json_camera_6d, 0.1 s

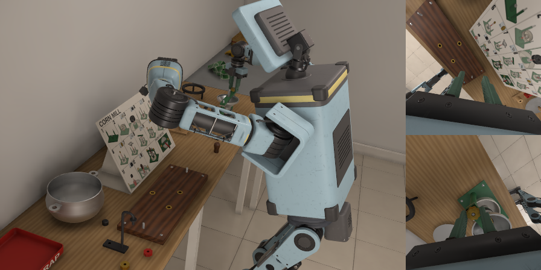R 158 -241 2311, -11 88 46, 72 39 -58, 29. L -147 -51 1651, -11 87 48, -35 -48 80, 39. Base. Camera 1020, 10 -88 -47
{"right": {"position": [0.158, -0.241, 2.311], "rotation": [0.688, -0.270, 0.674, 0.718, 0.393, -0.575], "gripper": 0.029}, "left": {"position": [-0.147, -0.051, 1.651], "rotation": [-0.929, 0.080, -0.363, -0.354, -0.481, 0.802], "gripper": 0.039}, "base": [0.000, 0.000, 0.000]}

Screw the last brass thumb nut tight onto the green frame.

{"right": {"position": [0.158, -0.242, 2.312], "rotation": [0.731, -0.252, 0.634, 0.674, 0.413, -0.612], "gripper": 0.021}, "left": {"position": [-0.147, -0.051, 1.652], "rotation": [-0.929, 0.080, -0.363, -0.354, -0.481, 0.802], "gripper": 0.039}, "base": [0.000, 0.000, 0.000]}
